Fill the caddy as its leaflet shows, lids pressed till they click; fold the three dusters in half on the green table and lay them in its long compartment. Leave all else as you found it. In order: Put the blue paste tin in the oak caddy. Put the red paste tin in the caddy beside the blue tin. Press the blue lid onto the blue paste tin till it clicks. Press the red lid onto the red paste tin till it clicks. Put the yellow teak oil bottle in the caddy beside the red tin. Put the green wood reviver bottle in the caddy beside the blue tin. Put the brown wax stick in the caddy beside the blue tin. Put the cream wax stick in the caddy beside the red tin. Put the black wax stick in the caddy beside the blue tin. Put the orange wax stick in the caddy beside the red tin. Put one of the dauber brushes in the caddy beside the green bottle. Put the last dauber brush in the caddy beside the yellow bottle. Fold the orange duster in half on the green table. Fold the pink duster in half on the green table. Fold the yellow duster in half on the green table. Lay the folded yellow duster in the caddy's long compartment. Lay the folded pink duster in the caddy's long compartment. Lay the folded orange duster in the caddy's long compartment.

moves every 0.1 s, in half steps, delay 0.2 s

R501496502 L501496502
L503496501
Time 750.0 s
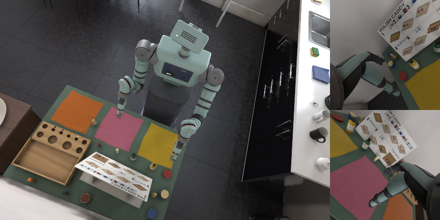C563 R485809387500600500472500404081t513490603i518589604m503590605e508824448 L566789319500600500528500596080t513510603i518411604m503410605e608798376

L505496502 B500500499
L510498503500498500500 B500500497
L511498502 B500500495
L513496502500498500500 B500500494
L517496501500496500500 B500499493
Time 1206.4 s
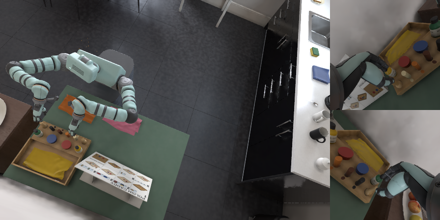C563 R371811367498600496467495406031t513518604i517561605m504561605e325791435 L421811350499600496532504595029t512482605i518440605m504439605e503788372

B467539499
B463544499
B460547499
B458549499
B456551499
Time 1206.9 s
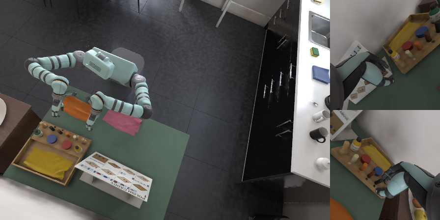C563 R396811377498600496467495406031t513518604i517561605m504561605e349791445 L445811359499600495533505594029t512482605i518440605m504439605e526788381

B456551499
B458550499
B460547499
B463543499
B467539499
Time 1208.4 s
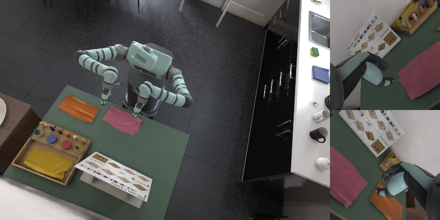C563 R458811401498600496466495406031t513518604i517561605m504561605e412791470 L508811384499600496533505594029t512482605i518440605m504439605e589789405

hold
hold
R501508504 L503508503t500504500i500496500m500496500
R507522508t501507499i500496499m500498499 L506522504t500509500i500491500m500491500
R511544513502502499500t500501500i500499500m500499500 L510544505500502500500
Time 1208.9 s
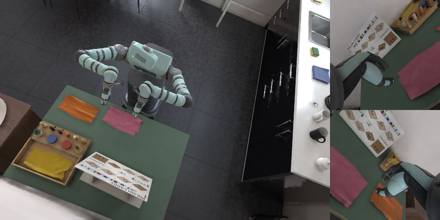C563 R459811402498600496466495406031t513518604i517561605m504561605e412791470 L508811384499600495533505594029t512482605i518440605m504439605e589789405

R512564517t500507499i500496499m500498499 L513562506502504499500
R515572518502502499500t500498501i500501501m500500501 L515570507
R517572518501502497500t500505499i500497500m500499500 L515572507502502499500
R517572518501502497500t500497501i500502501m500500501 L513572508502504499500
R515570518502502499500 L513570506
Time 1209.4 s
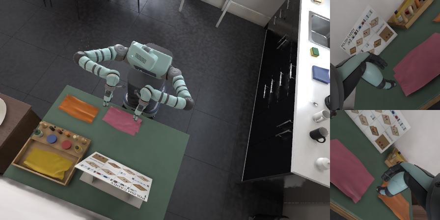C563 R461823404498600496465496406024t513522604i517558604m504559604e410796470 L510823385499600496535504594046t512490605i518431605m503431605e593796403

R512564517502502499500t500496501 L513564506502502499500
R511554515502502499500 L513556506502502499500
R508538512t500499500 L508538506
R504520507 L506520504
R504508505 L503506501
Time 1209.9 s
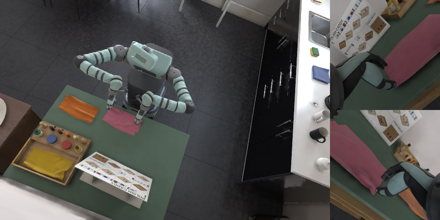C563 R465844409499600498463498407027t513520605i517560606m504559605e408803468 L514844386499600497537503593047t512490605i518431605m503430605e598806402

L501500502
hold
hold
R501502502 L501502502
R501506502500502500500 L499506504
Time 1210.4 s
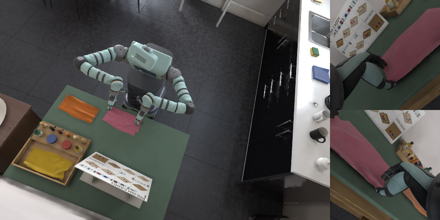C563 R466847410499600498463498407028t513519604i517560606m504559605e408805468 L515847387499600498538502593047t512490605i518431605m503430605e599807401

R503508503 L499508504
R503508503 L499508503500502500500
R501508504 L499508504
R501508504 L499508504
R501504502
